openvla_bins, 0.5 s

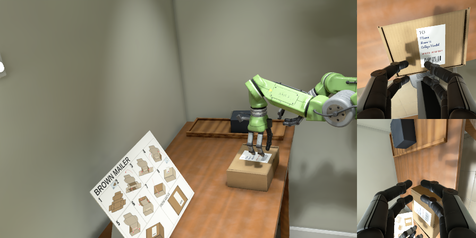R 449 -3 1704, -62 55 56, 67 74 3, 16, tips 19 -16 146, 18 17 147, -18 16 146, -18 -16 146. L 314 116 1532, 12 90 41, 58 -40 71, 32, tips 18 23 147, 18 -25 147, -18 -23 147, -18 23 146. Base. Camera 1638, -12 -92 -38

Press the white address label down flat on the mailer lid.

128 128 128 128 128 128 32 128 128 128 128 128 128 128 128 128 128 128 128 74 132 84 165 147 178 60 128 128 128 128 129 128 128 128 128 128 128 128 128 128 128
